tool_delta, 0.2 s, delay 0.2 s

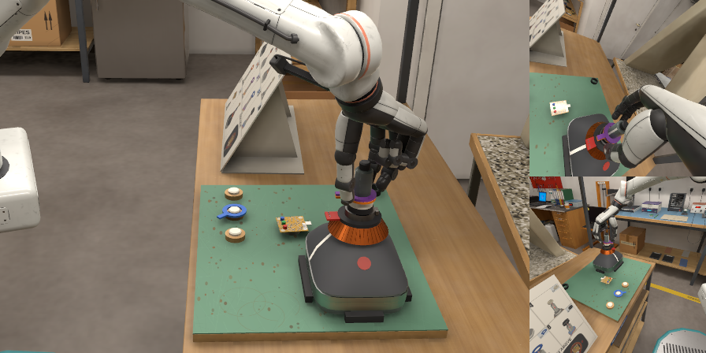R 172 512 963, -3 100 2, 67 0 74, 56, tips 22 27 177, 34 105 178, 8 104 178, -15 59 83, -32 58 76. Base. Camera 720, 1 46 89, 100 -3 0

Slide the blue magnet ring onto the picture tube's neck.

R514501446500500493499t500501500i500500499m501501500r501497508l502497508
